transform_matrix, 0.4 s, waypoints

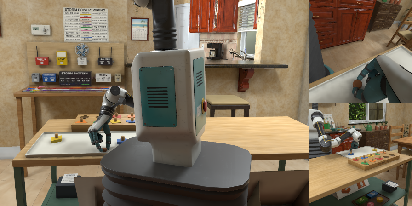R 354 -244 19, -33 17 -93, 45 89 0, 9, tips 15 29 124, 16 62 126, 6 44 72, -10 40 63, -21 39 57. Base. Camera -231 794 461, 32 -92 -21, -94 -33 2
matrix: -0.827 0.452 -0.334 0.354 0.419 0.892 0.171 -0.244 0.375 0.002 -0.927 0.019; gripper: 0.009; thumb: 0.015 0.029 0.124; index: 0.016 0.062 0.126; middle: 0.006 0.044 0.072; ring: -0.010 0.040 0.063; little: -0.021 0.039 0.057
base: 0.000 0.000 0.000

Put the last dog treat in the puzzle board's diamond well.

matrix: -0.815 0.476 -0.331 0.358 0.440 0.879 0.182 -0.249 0.377 0.003 -0.926 0.052; gripper: 0.000; thumb: 0.016 0.038 0.122; index: 0.017 0.054 0.124; middle: 0.006 0.044 0.067; ring: -0.010 0.040 0.059; little: -0.020 0.040 0.054
